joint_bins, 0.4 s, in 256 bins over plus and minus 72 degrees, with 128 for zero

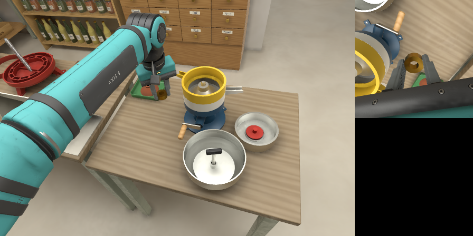R joints 11 11 85 0 84 -42, 760 -139 218, 0 0 -100, -51 86 0, 33. Camera 274 -343 721, 60 20 -78, 18 -98 -12

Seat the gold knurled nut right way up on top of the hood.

136 140 107 128 138 93 53
